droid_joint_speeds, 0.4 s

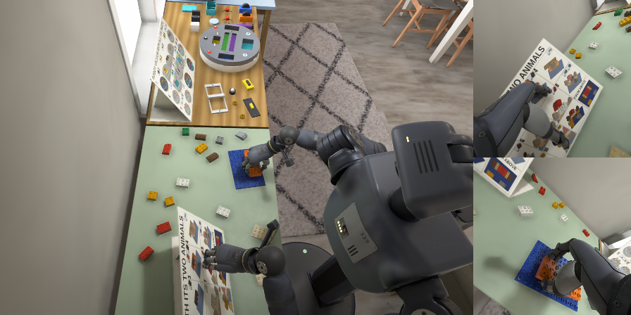R joints -52 10 46 131 55 -58 -24, 207 -431 55, 1 1 -100, 100 -8 1, 42, tips 15 18 124, 24 75 125, 7 75 125, -10 42 56, -22 42 51. L joints 42 10 -57 121 24 -99 37, 420 -60 202, 0 0 -100, -82 57 0, 96, tips 15 12 123, 21 -106 124, 4 -106 125, -13 -107 122, -28 -104 102. Torso joints 739. Base. Camera 533 179 1159, -20 -52 -83, -96 25 8

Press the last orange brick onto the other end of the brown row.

[0.02, 0.01, -0.02, -0.03, -0.02, 0.00, 0.00, 0.71, 0.000, 0.000, 0.000, 0.000, 0.000, 0.000, 0.000, 0.000, 0.000, 0.000, 0.000, 0.000, 0.000, 0.000, 0.000, 0.00, 0.00, 0.00, 0.00, 0.00, 0.00, 0.00, 0.00, 0.000, 0.000, 0.000, 0.000, 0.000, 0.000, 0.000, 0.000, 0.000, 0.000, 0.000, 0.000, 0.000, 0.000, 0.000, 0.000, 0.000, 0.000, 0.000]
